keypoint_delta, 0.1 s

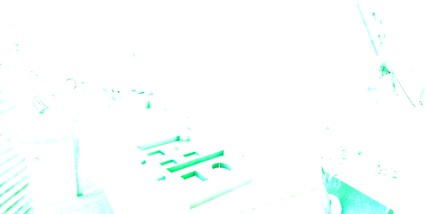R -248 470 1487, 43 85 -31, 58 0 81, 29, tips 15 15 124, 15 76 125, 6 43 74, -10 40 66, -21 39 59. Base. Camera 495, 1 31 95, 100 -2 0

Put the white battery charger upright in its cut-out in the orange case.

R500500500509500513491500487t501516498i502483497m500500497r500500497l501500497 B500500500
